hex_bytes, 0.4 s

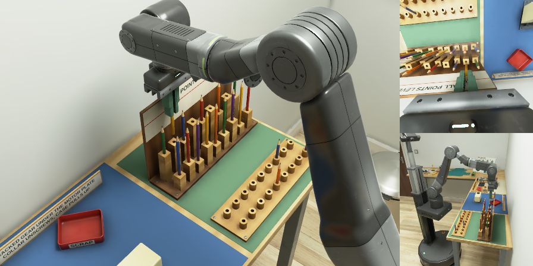R -69 683 791, 0 100 -1, -63 -1 -78, 6. Base. Camera 890, 0 69 72, 100 1 0

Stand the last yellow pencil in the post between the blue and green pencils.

7FB8018D3800800800FFF800800800
